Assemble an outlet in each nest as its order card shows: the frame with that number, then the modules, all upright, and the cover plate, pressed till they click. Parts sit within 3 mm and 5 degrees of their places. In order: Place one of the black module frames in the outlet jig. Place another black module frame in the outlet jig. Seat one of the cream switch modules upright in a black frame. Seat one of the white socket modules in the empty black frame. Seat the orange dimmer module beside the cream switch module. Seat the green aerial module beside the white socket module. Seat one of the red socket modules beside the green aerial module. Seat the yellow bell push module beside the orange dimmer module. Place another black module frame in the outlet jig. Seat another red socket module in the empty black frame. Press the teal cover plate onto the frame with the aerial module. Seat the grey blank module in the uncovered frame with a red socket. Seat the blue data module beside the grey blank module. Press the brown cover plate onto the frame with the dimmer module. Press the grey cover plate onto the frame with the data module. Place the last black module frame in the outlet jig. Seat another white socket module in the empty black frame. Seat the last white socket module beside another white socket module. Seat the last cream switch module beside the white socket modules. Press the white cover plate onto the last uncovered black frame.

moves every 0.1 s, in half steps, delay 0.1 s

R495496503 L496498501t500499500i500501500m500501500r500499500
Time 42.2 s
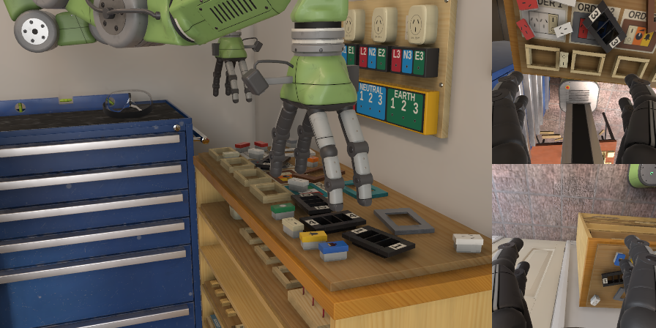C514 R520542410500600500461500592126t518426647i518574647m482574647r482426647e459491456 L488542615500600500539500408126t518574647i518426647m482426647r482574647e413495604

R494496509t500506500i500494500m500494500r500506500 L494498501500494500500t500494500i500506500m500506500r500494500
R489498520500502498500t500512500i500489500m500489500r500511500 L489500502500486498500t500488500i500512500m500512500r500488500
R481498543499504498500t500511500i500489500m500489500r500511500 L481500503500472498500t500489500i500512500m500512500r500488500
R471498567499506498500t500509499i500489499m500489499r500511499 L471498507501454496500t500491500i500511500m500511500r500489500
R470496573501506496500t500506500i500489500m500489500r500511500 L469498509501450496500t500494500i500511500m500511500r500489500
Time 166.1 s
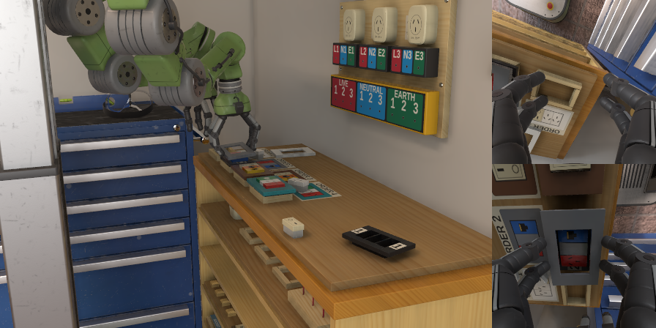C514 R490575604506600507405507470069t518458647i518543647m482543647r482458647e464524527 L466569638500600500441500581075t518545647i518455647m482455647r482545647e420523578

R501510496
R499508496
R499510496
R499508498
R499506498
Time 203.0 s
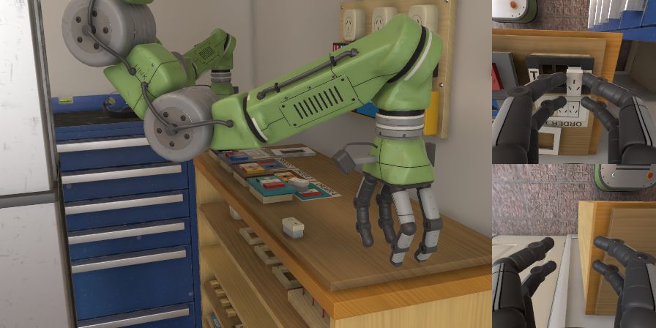C514 R547569422500600500466500594050t518467646i518533647m482534646r482466647e477530443 L480573642500600501469499595017t518517646i518483646m482483646r482517646e448523572

L508498502t500496500i500505500m500504500r500496500
L508498502t500496500i500505500m500504500r500496500
L508500502t500496500i500505500m500504500r500496500
Lt500496500i500505500m500504500r500496500
L500502498t500496500i500505500m500504500r500496500
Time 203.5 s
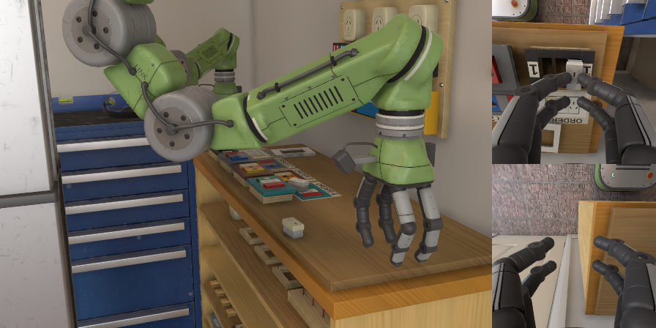C514 R547569422500600500466500594050t518467646i518533647m482534646r482466647e477530443 L482573643500600500469500595004t518511646i518490647m482488646r482512646e450522574

L500508500t500496500i500504500m500504500r500496500
L498514500t500496500i500503500m500505500r500496500
L497520497r500496500
L497528495t500497499i500506498m500505498r500495498
L496536493t500493497i500512495m500510495r500490495
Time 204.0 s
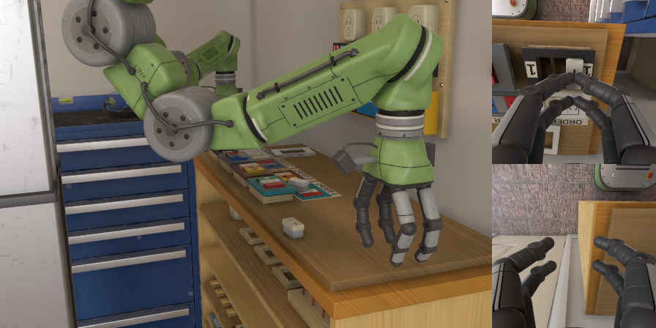C514 R547569421500600500466500594050t518467646i518533647m482534646r482466647e477530443 L483575643500600500469500595000t519507647i518494647m482493647r482507647e450522574

L496540491t500490495i500516493m500514493r500486493
L494542490m500513494r500487494
L495544488
hold
L496536493
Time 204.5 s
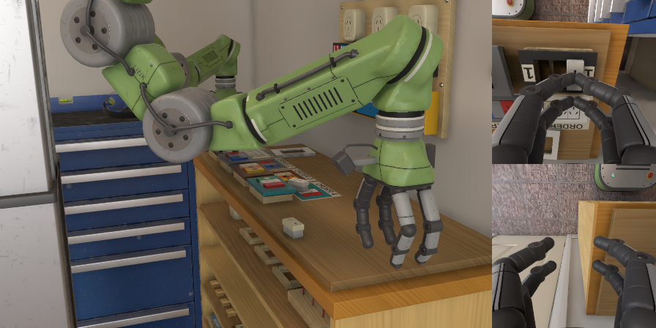C514 R547569421500600500466500594050t518467646i518533647m482534646r482466647e477530443 L482578643500600502469498595000t518506645i518496645m482494646r482506646e450524574

hold
hold
L497510495t500494498i500510496m500509496r500491496
L499486496t500507500i500494500m500494499r500506499
L504476491t500521501i500476501m500478501r500522501
L510472478500496498500t500526501i500471501m500472501r500527501
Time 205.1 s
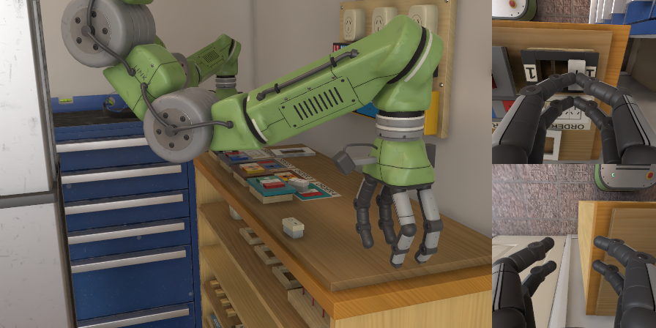C514 R547569422500600500466500594050t518467646i518533647m482534646r482466647e477530443 L483577642499600500469500595000t518508646i518496646m482494646r482506646e450523574

L521478449500492498500i500475501m500477501r500523501
L535482426500488498500
L549488403500484500500
L559496387498480500500t500500499
L565500378498478500500
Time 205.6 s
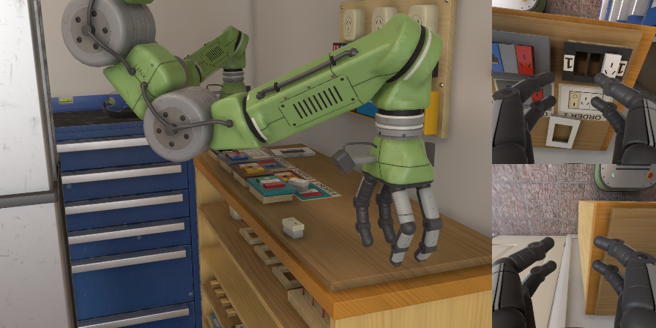C514 R547569422500600500466500594050t518467646i518533647m482534646r482466647e477530443 L490572628500600501461499592051t518534647i518467647m482467647r482533647e449525564

L566500374498478500500
L564500374498478500500
L564500372498478500500
L566500372498478500500
L566500372498478500500
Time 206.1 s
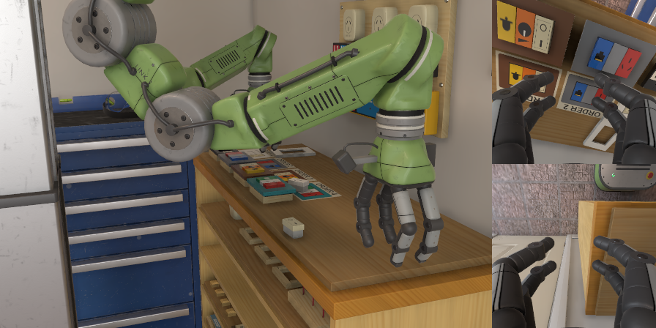C514 R547569422500600500466500594050t518467646i518533647m482534646r482466647e477530443 L508572594500600501443499582051t518533646i518466647m482466647r482534647e447529550

L566500374499478498500
L562500379497480497500
L552500397496482499500
L543500418498486500500
L530500446498490500500
